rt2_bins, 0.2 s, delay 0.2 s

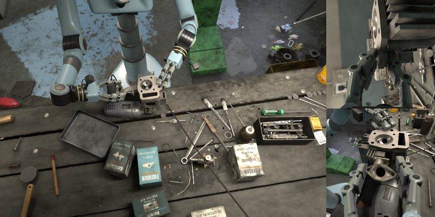R 552 11 186, -25 91 -33, 96 27 -1, 55. L 535 182 178, 83 -49 -25, -22 12 -97, 15. Camera 1063 175 1019, -45 0 -90, 5 100 -2

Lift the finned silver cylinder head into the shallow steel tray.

0 137 99 128 127 128 113 142 147 97 128 128 128 112 254
